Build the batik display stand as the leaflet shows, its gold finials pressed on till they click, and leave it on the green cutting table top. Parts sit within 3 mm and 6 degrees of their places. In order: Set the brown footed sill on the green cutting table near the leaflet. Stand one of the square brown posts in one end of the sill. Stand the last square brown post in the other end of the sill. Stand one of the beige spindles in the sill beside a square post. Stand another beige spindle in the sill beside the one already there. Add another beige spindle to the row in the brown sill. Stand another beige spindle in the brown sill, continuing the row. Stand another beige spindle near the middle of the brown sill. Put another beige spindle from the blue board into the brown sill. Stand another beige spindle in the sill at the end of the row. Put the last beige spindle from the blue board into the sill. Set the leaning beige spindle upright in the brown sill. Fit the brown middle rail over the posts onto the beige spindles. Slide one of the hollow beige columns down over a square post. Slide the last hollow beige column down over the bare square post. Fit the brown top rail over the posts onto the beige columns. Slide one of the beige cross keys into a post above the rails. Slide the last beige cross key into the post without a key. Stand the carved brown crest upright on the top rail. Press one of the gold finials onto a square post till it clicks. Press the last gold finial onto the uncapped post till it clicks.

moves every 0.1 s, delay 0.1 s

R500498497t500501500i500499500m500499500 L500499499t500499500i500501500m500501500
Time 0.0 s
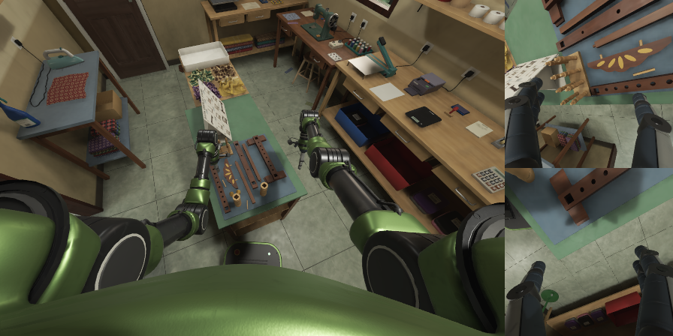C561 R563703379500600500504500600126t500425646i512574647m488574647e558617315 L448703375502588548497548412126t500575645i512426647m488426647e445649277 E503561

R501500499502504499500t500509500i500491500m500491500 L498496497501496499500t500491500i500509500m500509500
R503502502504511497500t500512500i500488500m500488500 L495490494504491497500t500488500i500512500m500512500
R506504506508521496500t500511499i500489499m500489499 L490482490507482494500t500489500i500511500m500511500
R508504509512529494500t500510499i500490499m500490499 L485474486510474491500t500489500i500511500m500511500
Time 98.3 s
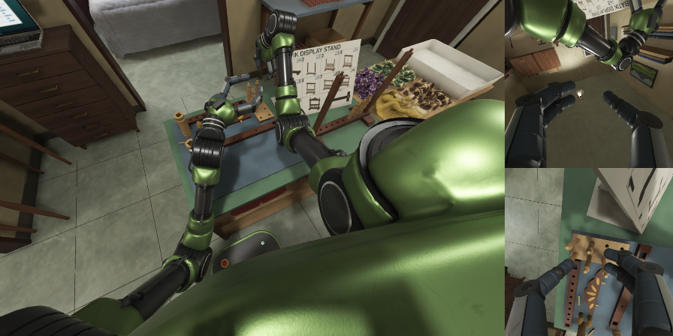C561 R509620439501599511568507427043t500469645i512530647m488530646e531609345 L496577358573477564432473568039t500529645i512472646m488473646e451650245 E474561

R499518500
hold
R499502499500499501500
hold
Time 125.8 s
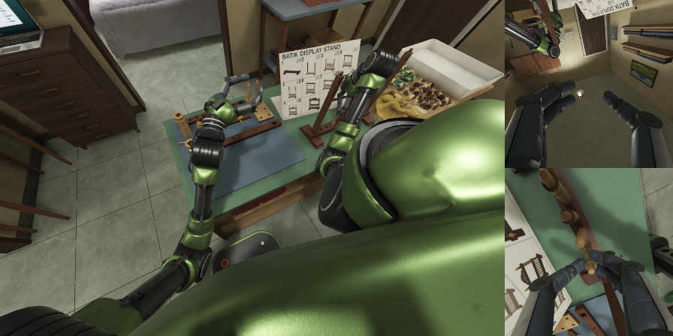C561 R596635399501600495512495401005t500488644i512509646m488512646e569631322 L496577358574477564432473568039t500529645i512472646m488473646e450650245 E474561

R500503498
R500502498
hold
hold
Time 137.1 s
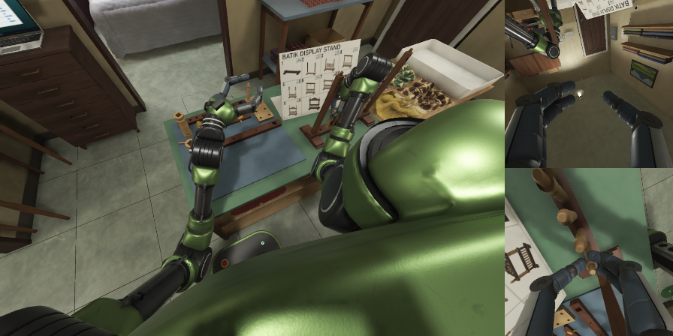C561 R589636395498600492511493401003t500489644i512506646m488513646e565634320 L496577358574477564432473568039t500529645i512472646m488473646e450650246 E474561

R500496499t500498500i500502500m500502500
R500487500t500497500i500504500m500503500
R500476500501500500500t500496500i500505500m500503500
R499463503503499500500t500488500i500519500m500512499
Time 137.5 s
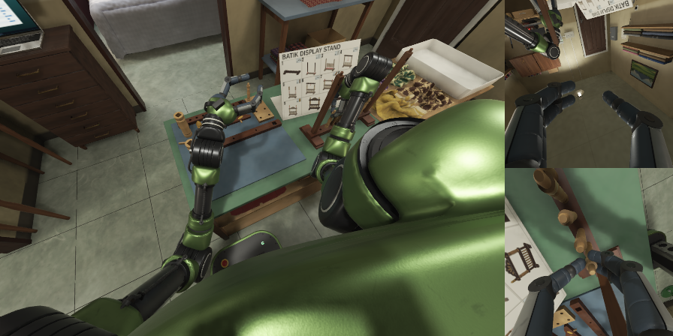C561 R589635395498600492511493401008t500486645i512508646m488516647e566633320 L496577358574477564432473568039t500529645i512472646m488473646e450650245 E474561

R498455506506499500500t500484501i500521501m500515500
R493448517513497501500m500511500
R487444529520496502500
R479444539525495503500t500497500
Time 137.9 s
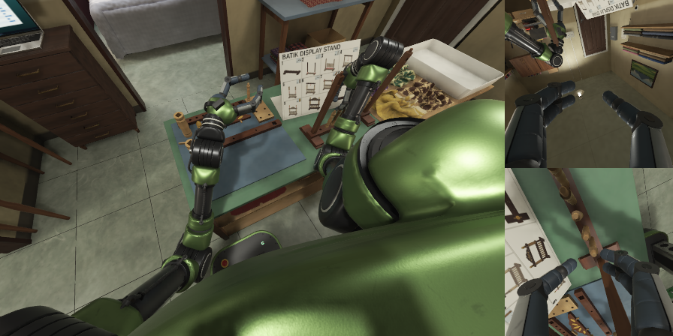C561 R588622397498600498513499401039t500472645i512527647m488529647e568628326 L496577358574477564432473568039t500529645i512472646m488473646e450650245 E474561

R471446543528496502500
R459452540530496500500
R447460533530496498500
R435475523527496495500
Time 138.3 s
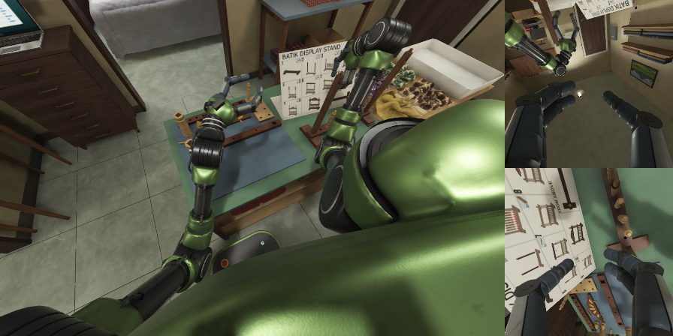C561 R580605411495596527517527405044t500469646i512530647m488530647e567624330 L496577358574477564432473568039t500529645i512472646m488473646e450650245 E474561

R427491515522495492500
R423507510517493489500
R423518508514490486500
R425526507511488483500
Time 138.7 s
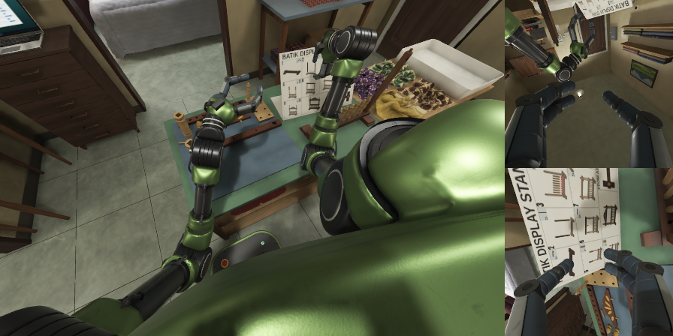C561 R558599419500586551525550417044t500469646i512530647m488530647e553631327 L496577358574477564432473568039t500529645i512472646m488473646e450650245 E474561

R426531507509487480500
R427534506508487479500
R428536506507486478500
R428537507506486477500
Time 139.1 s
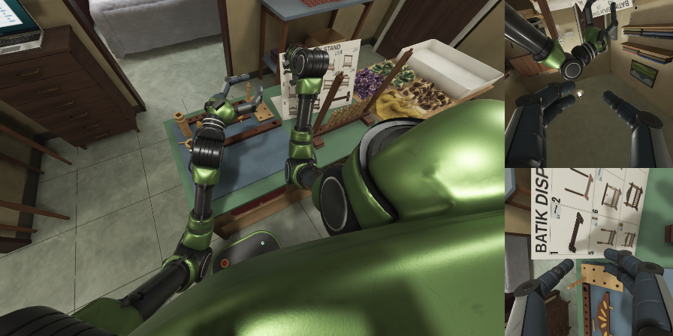C561 R534609422509578561547551428044t500469646i512530647m488530647e540639318 L496577358574477564432473568039t500529645i512472646m488473646e451650246 E474561

R429537507506486475500
R429538508506486474500
R430539508507486472500
R432540510508486470500
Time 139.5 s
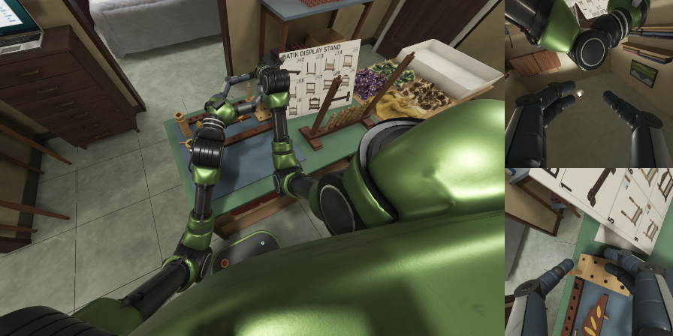C561 R511621424519570569569540440044t500469646i512530647m488530647e530643310 L496577358574477564432473568039t500529645i512472646m488473646e451650246 E474561

R436540511510487467500
R448536513513489466500
R462530514515491467500
R481522515513494474500
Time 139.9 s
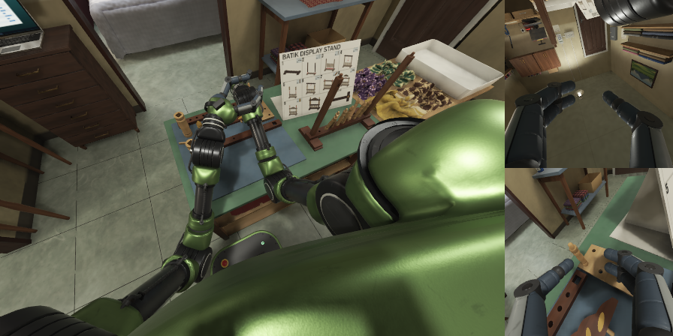C561 R491634428531553579587517454044t500469646i512530647m488530647e523644306 L496577358574477564432473568039t500529645i512472646m488473646e451650246 E474561

R494514516509497483500
R501507512
R502502506502499497500
hold
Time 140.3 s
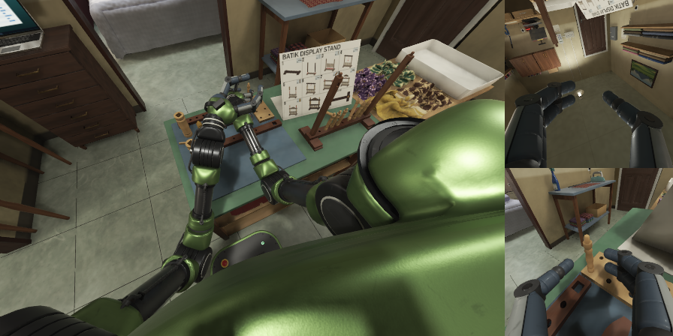C561 R486639434538535586591500460044t500469646i512530647m488530647e520643305 L496577358574477564432473568039t500529645i512472646m488473646e451650246 E474561

R501499499
hold
hold
hold
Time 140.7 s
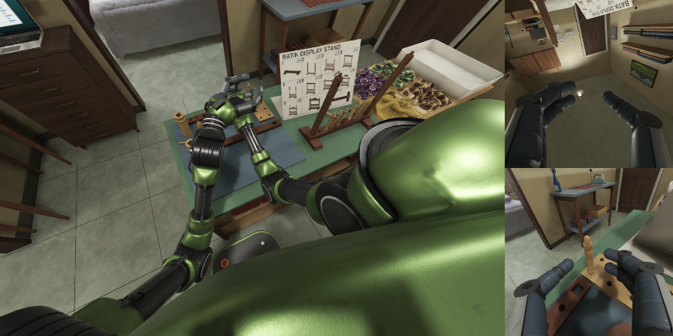C561 R486640434537534586592500460044t500469646i512530647m488530647e521643306 L496577358574477564432473568039t500529645i512472646m488473646e451650246 E474561

hold
hold
hold
hold
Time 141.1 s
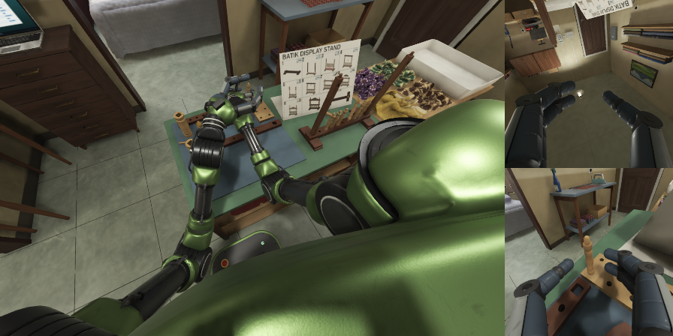C561 R486640434537534586592500460044t500469646i512530647m488530647e521643305 L496577358574477564432473568039t500529645i512472646m488473646e451650246 E474561

hold
hold
hold
hold
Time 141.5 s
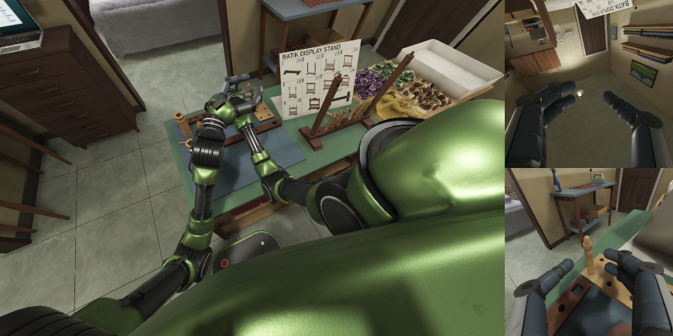C561 R486640434537534586592500460044t500469646i512530647m488530647e521643305 L496577358574477564432473568039t500529645i512472646m488473646e451650246 E474561

hold
hold
hold
hold
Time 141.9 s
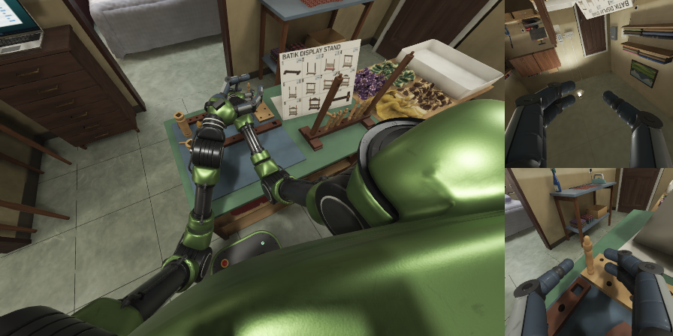C561 R486640434537534586592500460044t500469646i512530647m488530647e521643305 L496577358574477564432473568039t500529645i512472646m488473646e451650246 E474561

hold
hold
hold
hold
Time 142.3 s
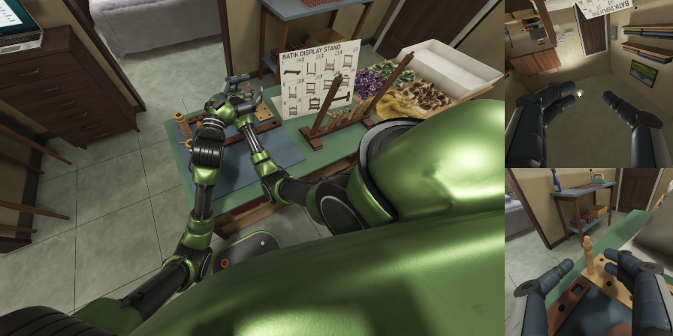C561 R486640434537534586592500460044t500469646i512530647m488530647e521643305 L496577358574477564432473568039t500529645i512472646m488473646e451650246 E474561

hold
hold
hold
hold
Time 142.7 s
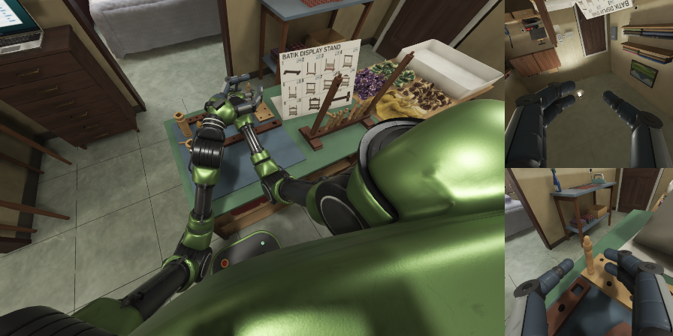C561 R486640434537534586592500460044t500469646i512530647m488530647e521643305 L496577358574477564432473568039t500529645i512472646m488473646e451650246 E474561

hold
hold
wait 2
R500494500494501503500 L488499502500498500500
R501488501486502507500 L475499506500495500500
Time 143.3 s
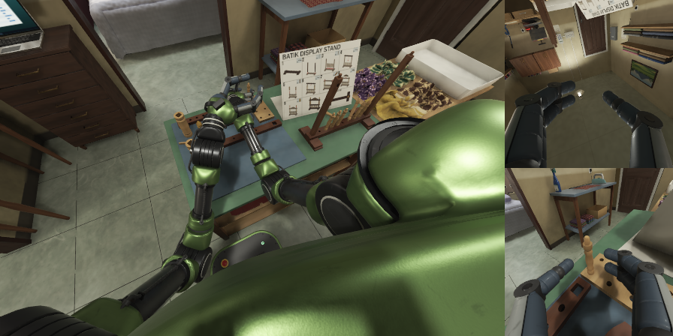C561 R486640434537534586592500460044t500469646i512530647m488530647e521643305 L496577358574477564432473568039t500529645i512472646m488473646e451650246 E474561

R502480504476504512500 L458499511500492500500
R503476506468504515500 L448500514500489500500
R503473508462505517500 L450500513500490500500
R503472510459506518500 L459500510500491500500
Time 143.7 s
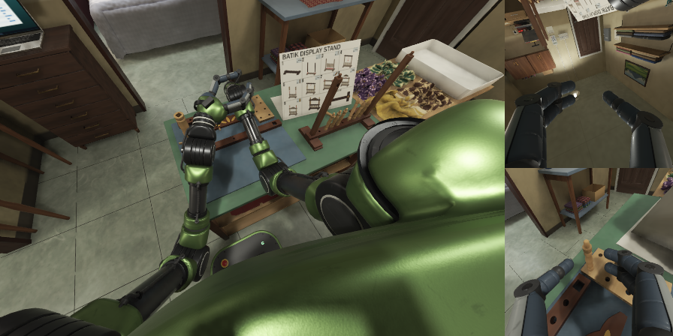C561 R487636436535555575590500457044t500469646i512530647m488530647e518638314 L486577361569477569428473564039t500529645i512472646m488473646e449650246 E474561

R504472513458509518500 L474499506
R504473516459511517500
R504476517463512516500
R505479517467512515500
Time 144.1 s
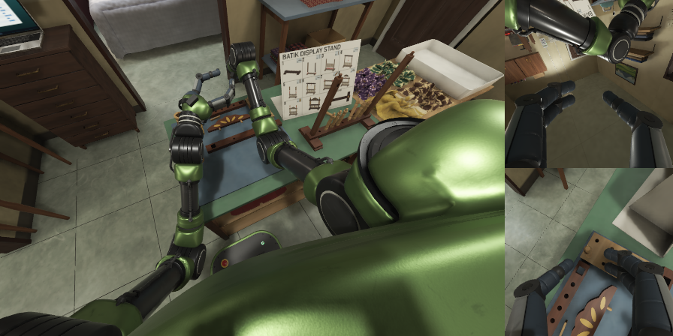C561 R488629439526588539587496450044t500469646i512530647m488530647e516617336 L475577364563477574423473558039t500529645i512472646m488473646e446650246 E474561

R507484515475514517500
R509490512482517519500
R508504507490515518500
R506514503496512514500
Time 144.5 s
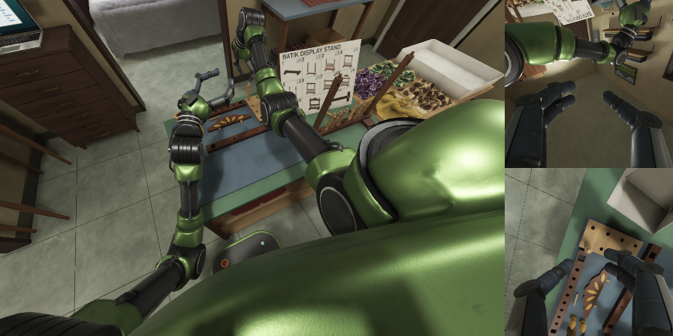C561 R489624444512599505579493439044t500469646i512530647m488530647e519592350 L475577364563477574423473558039t500529645i512472646m488473646e446650246 E474561

R503516500
hold
hold
hold
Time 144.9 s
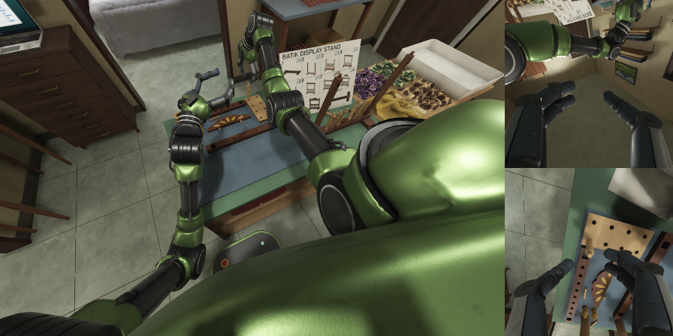C561 R490628445500600500573500431044t500469646i512530647m488530647e522594351 L475577364563477574423473558039t500529645i512472646m488473646e446650246 E474561

hold
hold
R500504498t500505500i500495500m500495500
R500509498
R500516498t500505500i500495500m500495500
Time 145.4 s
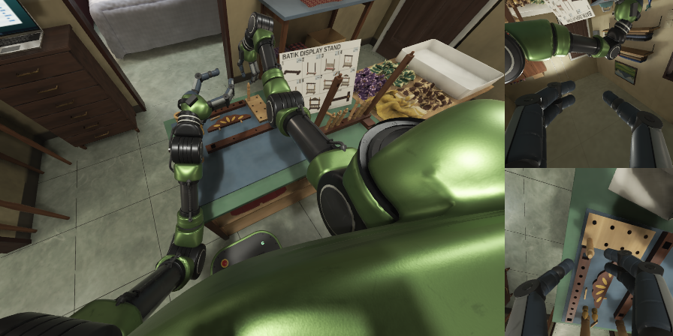C561 R491628445500600500572500431042t500470646i512529647m488530647e522594351 L475577364563477574423473558039t500529645i512472646m488473646e446650246 E474561

R500519498t500505500i500495500m500495500
R500520498t500505500i500495500m500495500
R500518498t500505500i500495500m500495500
R499514498t500505500i500495500m500495500
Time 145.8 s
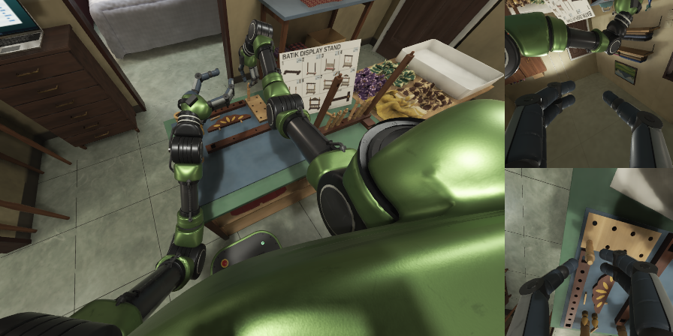C561 R491634445500600500573500431029t500477645i512523647m488523647e522596350 L475577364563477574423473558039t500529645i512472646m488473646e446650246 E474561

R499509498t500505500i500495500m500495500
R499505498t500505500i500495500m500495500
Rt500505500i500495500m500495500
Rt500505500i500495500m500495500
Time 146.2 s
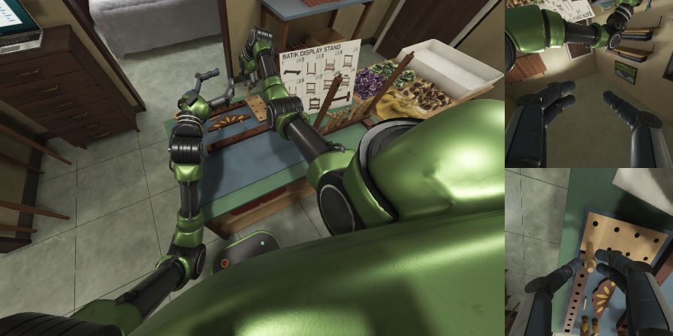C561 R491638445500600500572500431017t500483645i512517647m488517647e523598349 L475577364563477574423473558039t500529645i512472646m488473646e446650246 E474561

Rt500505500i500494500m500495500
Rt500505500i500494500m500495500
Rt500500499i500497500m500499500
Rt500505498i500497498m500496498
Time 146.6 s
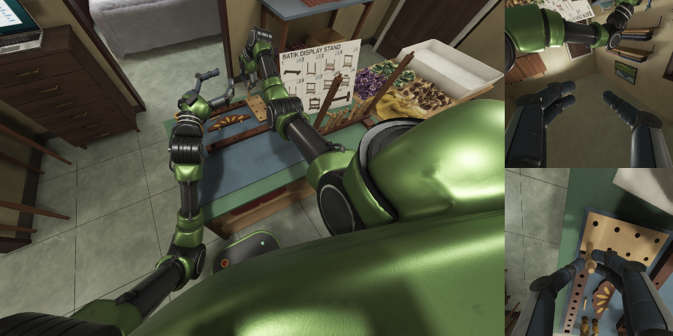C561 R490639445500600500573500431008t500487646i512512647m488513647e523598349 L475577364563477574423473558039t500529645i512472646m488473646e446650246 E474561

Rt500510495i500494496m500492496
Rt500514494i500491496m500490496
Rm500490496
R500493498t500512495
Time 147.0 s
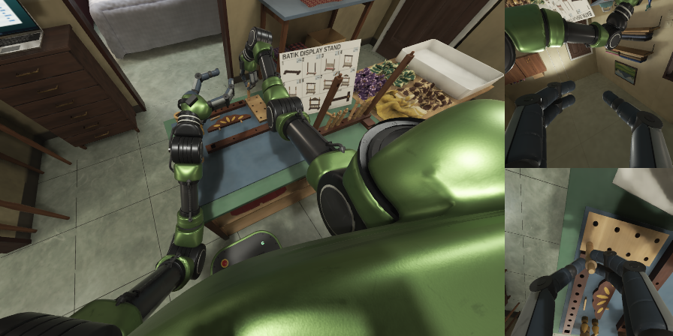C561 R491639445500600500573500431006t500488645i512510646m488512646e523598349 L475577364563477574423473558039t500529645i512472646m488473646e446650246 E474561

R500484498
R501475498501500501500
R502470497502501503500
R507466492504504505500
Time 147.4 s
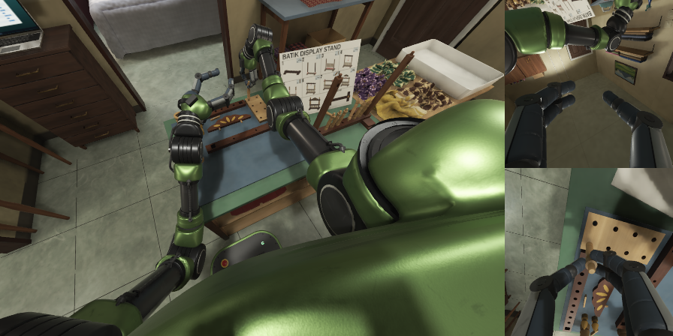C561 R491635445500600501573500431005t500489645i512510646m488512646e523597350 L475577364563477574423473558039t500529645i512472646m488473646e446650246 E474561

R517461483506506508500
R529457474507509508500
R541453465506510508500
R548454459505511506500 L500499498
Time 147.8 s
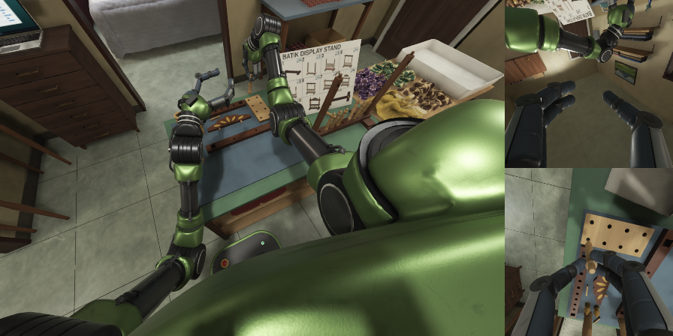C561 R495623441493600507568510428005t500489645i512510646m488512646e526604347 L475577364563477574423473558039t500529645i512472646m488473646e446650246 E474561

R554455456504512504500
R557459456504513502500
R560461458504513500500
R564464462505514498500
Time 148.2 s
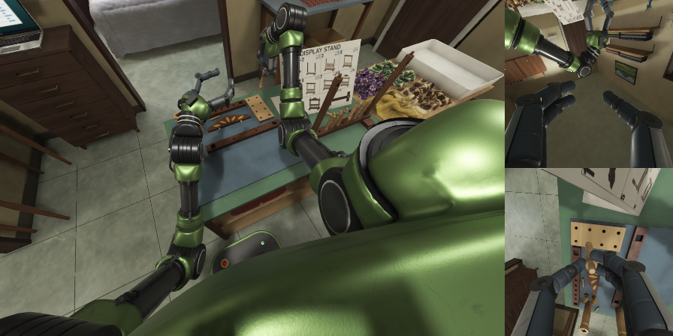C561 R511609429488598514557518420005t500489645i512510646m488512646e534614342 L475577364563477574423473558039t500529645i512472646m488473646e446650246 E474561

R568467468508516496500
R571471473510518495500
R574474478512520494500
R576478482512521495500
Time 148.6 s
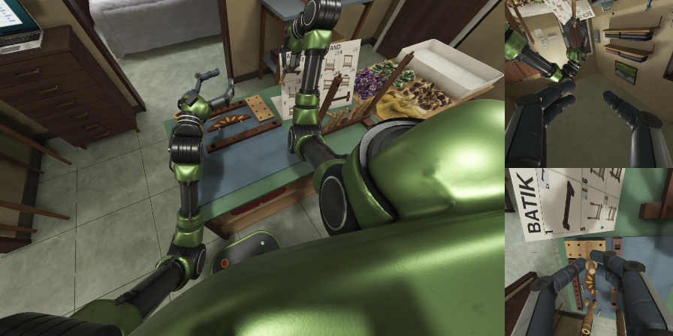C561 R533598419494597524544524413005t500489645i512510646m488512646e543618340 L475577364563477574423473558039t500529645i512472646m488473646e446650246 E474561

R578482485512521495500
R579488486510519496500
R579495486507517496500
R578504486503514497500
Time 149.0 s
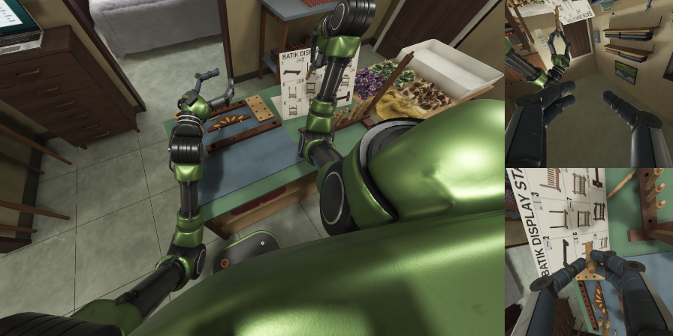C561 R559592414506593537524535409005t500489645i512510646m488512646e553622336 L475577364563477574423473558039t500529645i512472646m488473646e446650246 E474561

R576515486497511497500
R573527485492508497500
R569536485488506497500
R564543484484504499500
